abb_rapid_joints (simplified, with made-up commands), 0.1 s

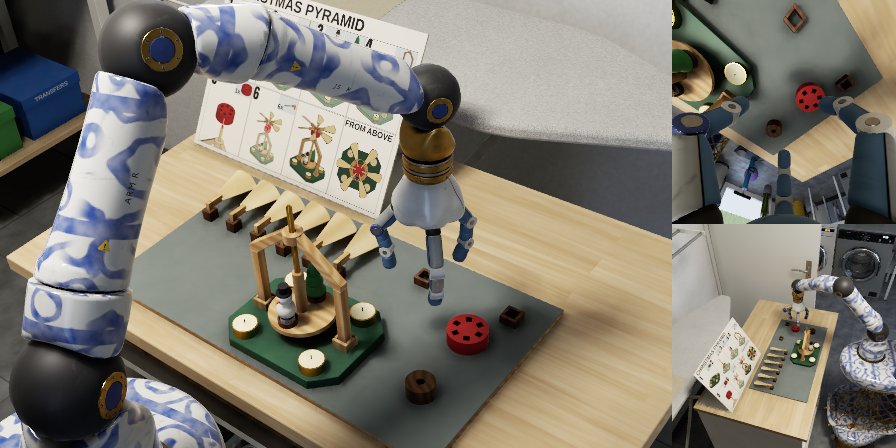R joints -6 35 -42 96 25 61 43, 489 -196 136, -3 1 -100, 5 -100 -1, 88, tips 0 -52 147, 45 26 146, -45 26 147. Torso joints 502. Base. Camera -375 -594 959, 67 41 -61, 47 -88 -8
MoveAbsJ [-5.9,34.7,-42.0,96.1,25.1,61.1,43.0], v10, fine, tool0;
g_MoveTo 88.1;
Set_thumb [0.0,-52.1,146.6];
Set_index [44.9,25.7,146.4];
Set_middle [-45.1,26.4,146.6];
Set_torso [502.0];
Set_base [0.0,0.0,0.0];

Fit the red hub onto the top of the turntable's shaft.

MoveAbsJ [1.8,39.8,-36.6,93.0,26.6,57.0,28.5], v400, fine, tool0;
g_MoveTo 88.4;
Set_thumb [0.0,-52.2,146.6];
Set_index [44.4,26.2,146.9];
Set_middle [-45.4,26.5,146.6];
Set_base [-0.1,-0.1,0.0];
